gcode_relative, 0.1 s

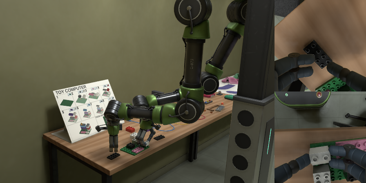R 392 97 21, 0 8 -100, -7 99 8, 26, tips 0 -22 129, 12 21 130, -12 21 130. L 442 281 37, 0 0 -100, 75 -66 0, 20, tips 0 19 129, 12 -17 130, -12 -18 130. Base. Camera -494 1161 672, 64 -72 -26, -74 -67 2

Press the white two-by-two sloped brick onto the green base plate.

T1 G91 G1 X-0.4 Y-0.2 Z-1.2 A0.1 B-0.4 C-0.3 S11.1
T2 G91 G1 X0.0 Y0.0 Z0.0 A0.0 B0.0 C0.0 S19.4
